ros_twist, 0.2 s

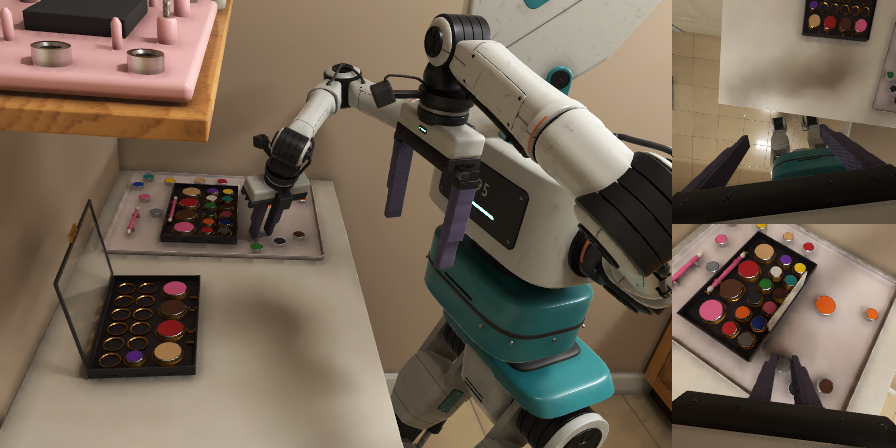R 352 -420 26, 6 -39 -92, -99 -15 0, 25. L 291 64 293, 0 0 -100, 0 -100 0, 128. Base. Camera 713 643 683, -40 -78 -49, -91 40 11

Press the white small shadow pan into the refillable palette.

right_twist: {linear: {x: 0.018, y: 0.016, z: 0.083}, angular: {x: 0.00, y: 0.00, z: 0.04}}
right_gripper: {position: 0.000}
left_twist: {linear: {x: 0.000, y: 0.000, z: 0.000}, angular: {x: 0.00, y: 0.00, z: 0.00}}
left_gripper: {position: 0.128}
cmd_vel: {linear: {x: 0.000, y: 0.000}, angular: {z: 0.00}}
